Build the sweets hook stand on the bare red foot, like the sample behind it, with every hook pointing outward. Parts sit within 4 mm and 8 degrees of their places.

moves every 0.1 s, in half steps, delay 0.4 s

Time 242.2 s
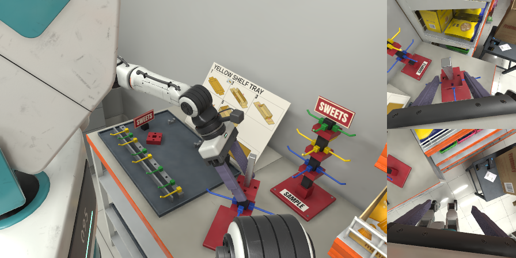C535 R516620288500600500501500400128e519569215 L537636385553582478462500408078e440585444

L452470540502494501460
L431480563501486503460
L420502583500480504460
L415522594500476504500
L415532598502476505500e376500474
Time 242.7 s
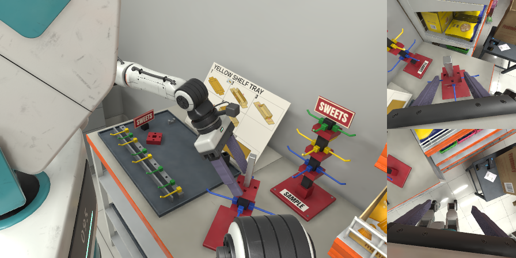C535 R516620288500600500501500400128e519569215 L533632388553582478462500407078e437584445

L415532598501476507500e386502465
L415532598501474507500e396500459
L416534601502474505500e404494451
L415536598500474504500e418494449
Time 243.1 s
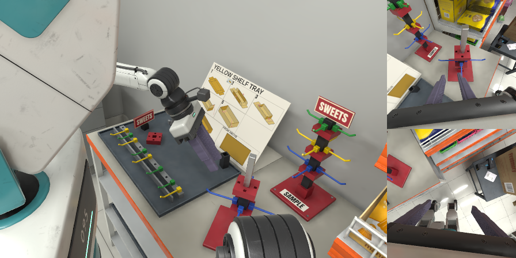C535 R516620288500600500501500400128e519569215 L516634406554583487477500403036e413583443

L414534597499474506500e430496450
L415532598499474506500e444494454
L415534598501474507500e452498459
L415532598501474507500
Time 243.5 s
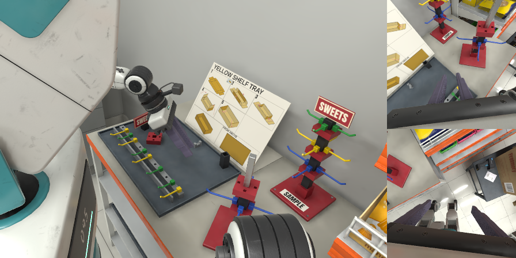C535 R516620288500600500501500400128e519569215 L497641428552585498496500400030e389582434

L415534598500474504500
L414536597499474506500e479502478
L414532597499474506500e484506482
L414532597499474506500e490504489
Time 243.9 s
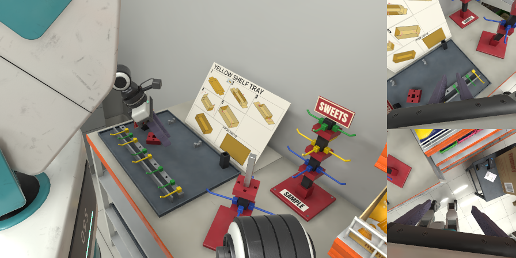C535 R516620288500600500501500400128e519569215 L478648449548587507516500401030e375582423

L414532597499474506500e495506496
L414532597499474506500e504510506
L414534596498474505500
L421536590498476504500
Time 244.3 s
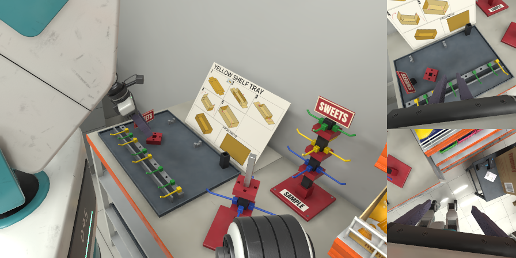C535 R516620288500600500501500400128e519569214 L462655468543589514532499405030e370582418

L431536577500478504500
L456536551501486503500
L477534527501492503500
L493522510
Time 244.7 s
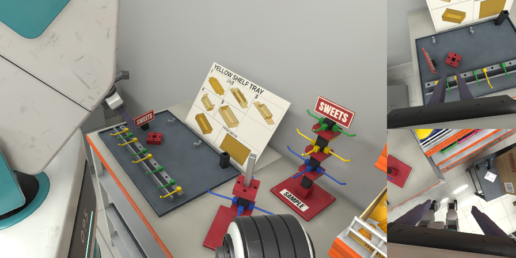C535 R516620288500600500501500400128e519569215 L440663491536591521552499414030e371585418

L499508502
L500502500
hold
hold
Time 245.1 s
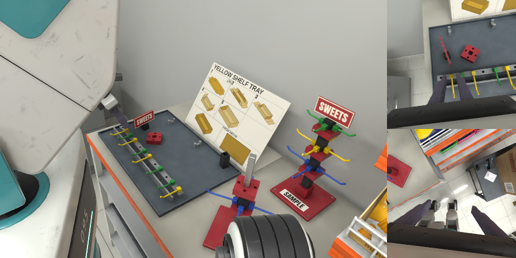C535 R516620288500600500501500400128e519569215 L432671501532592523559500419030e374588422

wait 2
L502514501
L504528502
L504532502
L502528501500500500470
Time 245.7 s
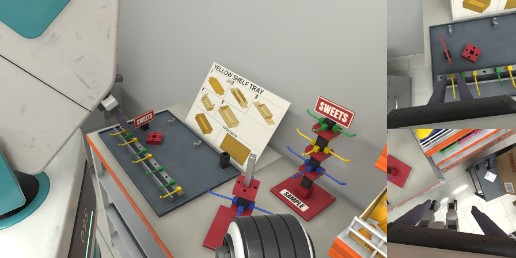C535 R516620288500600500501500400128e519569215 L432671501532592524559500420030e375588422

L500520500
L500510500
hold
hold
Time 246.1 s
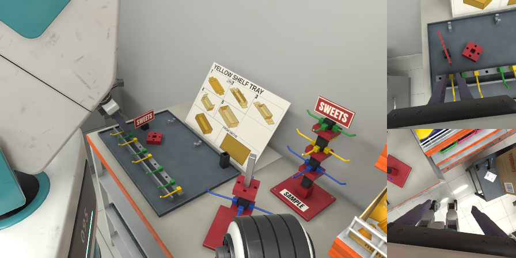C535 R516620288500600500501500400128e519569215 L432677501532592524559500419030e376590423

hold
hold
hold
L498482499
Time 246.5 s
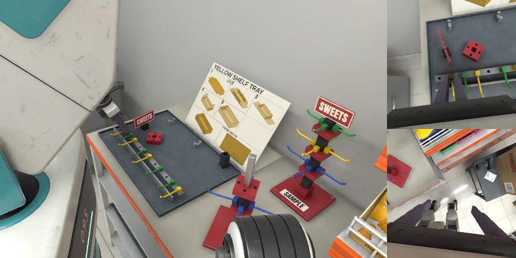C535 R516620288500600500501500400128e519569215 L432679501532592524559500420013e376591424

L502462496500502500500
L516446483500510500500
L535440465500522500500
L561444441500540500500
L581454420498554499500e500500500
L590460409498560499500
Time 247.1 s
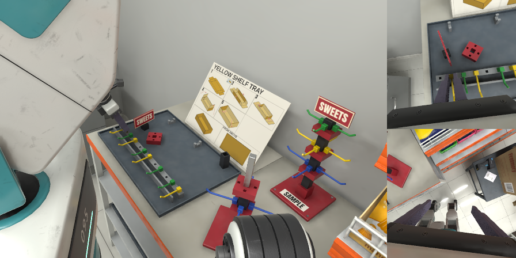C535 R516620288500600500501500400128e519569215 L432676501532592524559500419013e375589423

L594460406498562499500
L592460405497562501500
L589460406499560502500
L588462408500560500500
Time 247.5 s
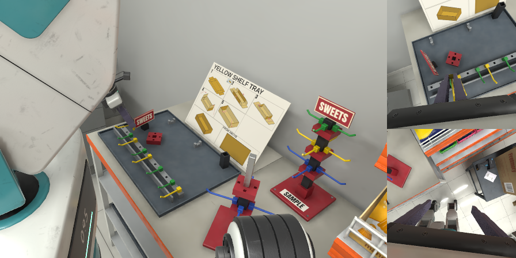C535 R516620288500600500501500400128e519569215 L444663489537592514535501406013e374586421

L588462408498560499500e549504539
L588460408498560499500e562506543
L587460407500562500500e572504545
L587460407500562500500
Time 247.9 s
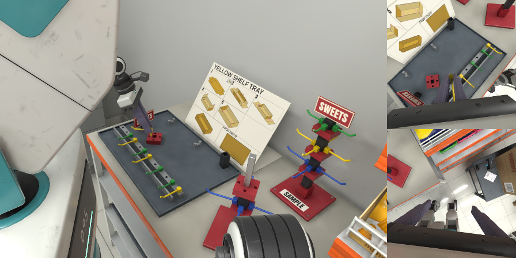C535 R516620288500600500501500400128e519569215 L464654468538592496489500401013e379584426

L586460409500560500500
L585460411500560500500
L583462410500560500500
L583462410500560500500
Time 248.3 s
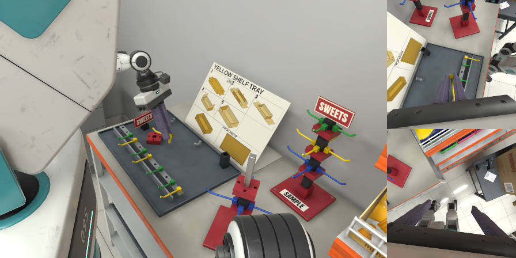C535 R516620288500600500501500400128e519569215 L484645448532592479445500416013e392585435

L584460412500560500500
L584460412500560500500e640482494
L582460412500560500500
L583460414501560498500
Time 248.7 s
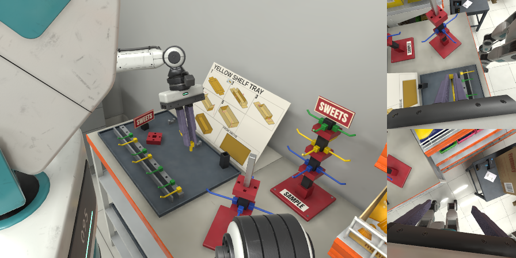C535 R516620288500600500501500400128e519569215 L500638431521593468417500445013e415584444

L583464414501558498500
L575470424501552498500
L560484437501544498500e596480441
L537506460499528497500
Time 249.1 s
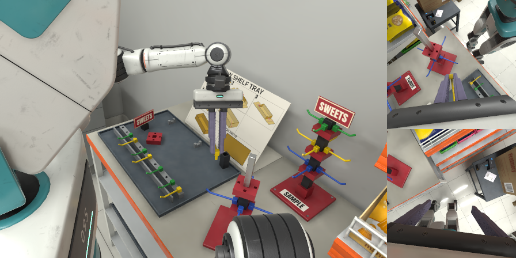C535 R516620288500600500501500400128e519569215 L521628409502593462400499494013e446580443

L516522483499512497500
L505522498
L502510501500500500500
hold
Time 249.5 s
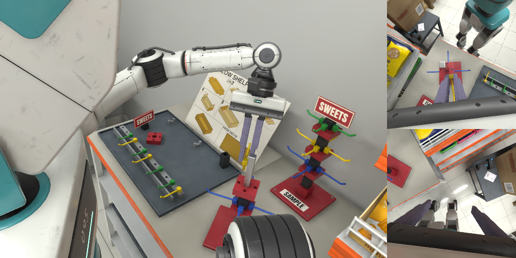C535 R516620288500600500501500400128e519569215 L537622393487593465406499533013e473576431

hold
hold
hold
hold
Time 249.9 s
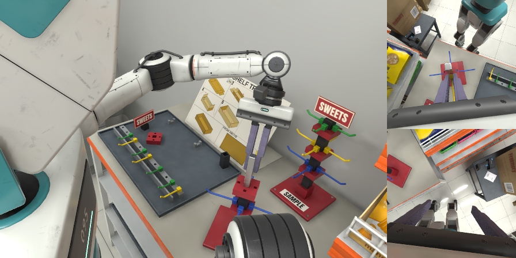C535 R516620288500600500501500400128e519569215 L539625391486593465408500539013e476577429

L500504500
L500508500
L500510500
L500510500
L500512500
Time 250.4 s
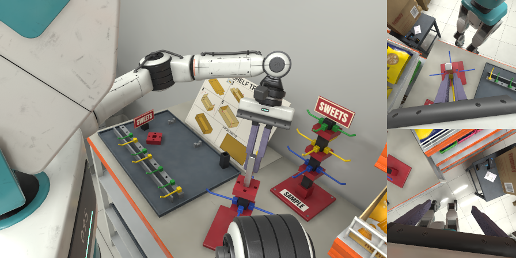C535 R516620288500600500501500400128e519569215 L539625391486593465408500539013e476577429

L500512500
L500512500
L500510500
L500510500
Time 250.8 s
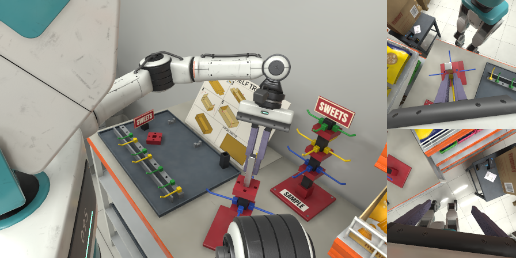C535 R516620288500600500501500400128e519569215 L539627391486593465408500538013e476578429

L500512500
L500512500
L498510499500500500517
L498506499
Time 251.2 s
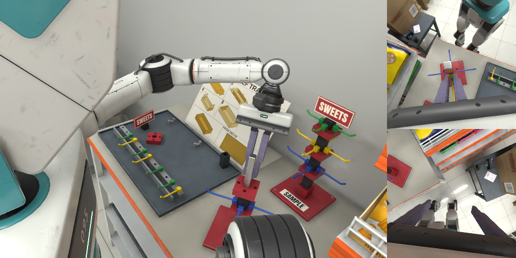C535 R516620288500600500501500400128e519569215 L539630391486593465408500538013e476579429

hold
hold
hold
hold
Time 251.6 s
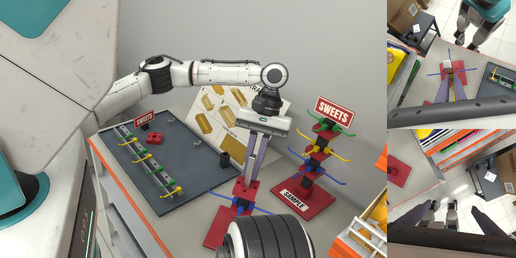C535 R516620288500600500501500400128e519569215 L539632391486593465408500538013e476580430

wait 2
L504482506
L501468518503500499500
L480478535508504497500
L455500552513510495500
L431524568517514492500e425500546
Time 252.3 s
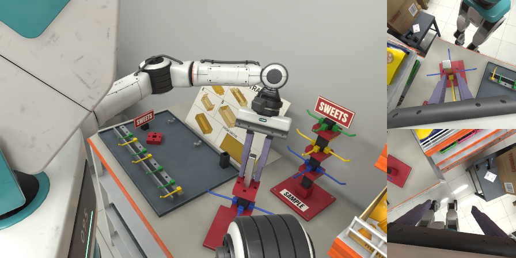C535 R516620288500600500501500400128e519569215 L539632391486593465408500538030e476580430

L413540578520518489500
L403550582523518488500
L403552582523518488500
L405550583521518487500
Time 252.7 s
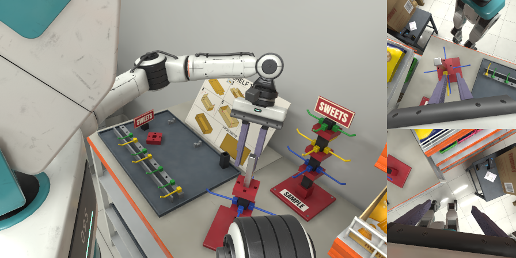C535 R516620288500600500501500400128e519569215 L535629398487595471409500542030e471578433

L405550583521520487500
L405550583522520485500
L406550581520518485500
L406548581518518484500e351504476
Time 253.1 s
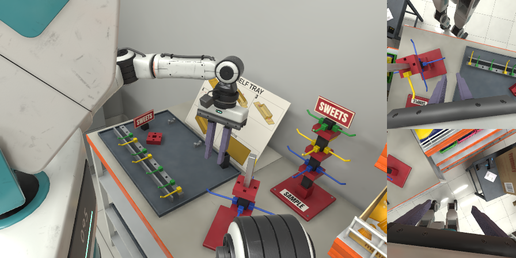C535 R516620288500600500501500400128e519569215 L517637413492599486414500552030e447581443

L406548581519518482500e354504460
L406548581519518482500e359500443
Re501500498 L408546580519518482500e369498430
L413548573516518483500e390496428
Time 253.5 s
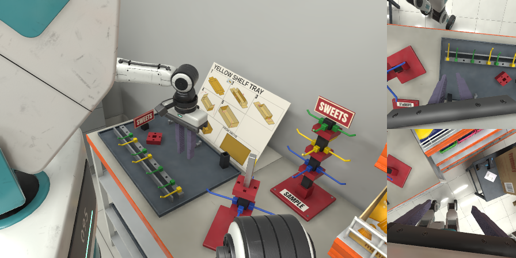C535 R516620288500600500501500400128e519569215 L494650433504600504424500565030e417584444

L424548563514516484500e413498434
L448546545509510489500
L474538524505504493500
L492524508
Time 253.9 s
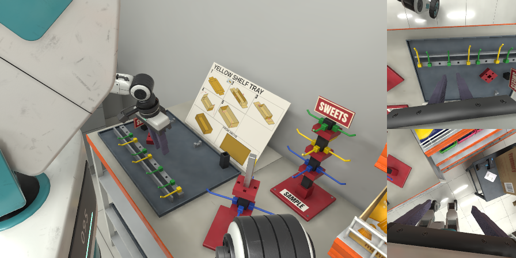C535 R516620288500600500501500400128e519569215 L473660451519597517434500575030e386584432

hold
L500502500
hold
hold
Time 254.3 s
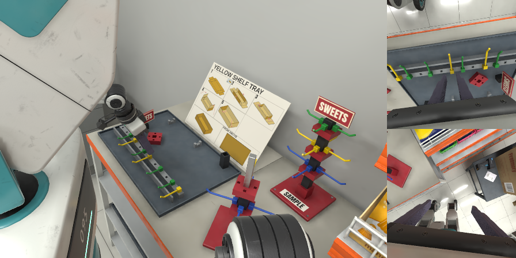C535 R516620288500600500501500400128e519569215 L461670460530593521441501581030e374584422

hold
hold
L504514502
L504528502
L504532502e509508508
